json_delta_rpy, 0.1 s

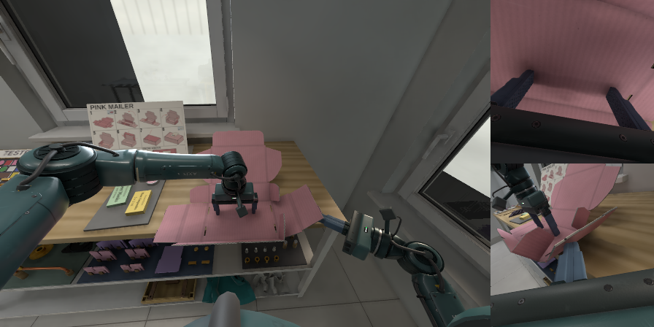R 394 -250 804, 67 74 -10, 74 -67 -1, 0. L 480 -9 756, 15 -1 -99, 4 100 0, 110. Base. Camera 116 -8 1205, 82 -7 -57, -9 -100 0

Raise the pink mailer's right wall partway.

{"right": {"position": {"x": 1.3, "y": 22.8, "z": 14.3}}}
